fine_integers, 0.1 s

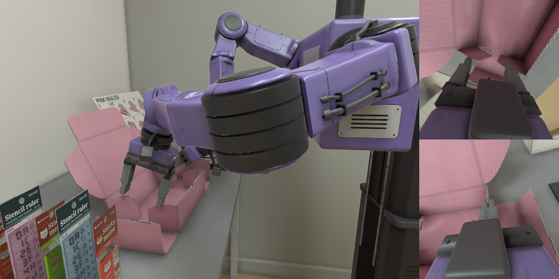R 515 -82 70, 83 -7 -56, -8 -100 0, 2. L 501 167 92, 29 -2 -96, -95 6 -29, 76. Base. Camera 266 736 358, 14 -96 -23, -99 -14 -1
51452,-8182,7037,27348,-1144,14569,180,50088,16745,9157,-20027,21270,-3183,7646,0,0,0

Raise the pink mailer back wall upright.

51398,-8039,6672,27176,-925,14964,0,49976,16784,8558,-20045,21254,-3196,7760,2,0,-1
